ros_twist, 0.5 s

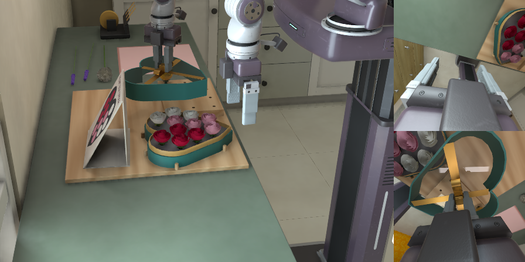R 438 -198 163, 0 0 -100, 84 -55 0, 21. L 317 250 240, -1 0 -100, 10 -100 0, 94. Base. Camera 586 1281 769, -14 -86 -48, -99 16 1

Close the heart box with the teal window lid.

right_twist: {linear: {x: -0.077, y: 0.175, z: 0.002}, angular: {x: -0.01, y: 0.00, z: 0.52}}
right_gripper: {position: 0.014}
left_twist: {linear: {x: 0.000, y: 0.001, z: 0.000}, angular: {x: 0.00, y: 0.00, z: 0.00}}
left_gripper: {position: 0.094}
cmd_vel: {linear: {x: 0.000, y: 0.000}, angular: {z: 0.000}}
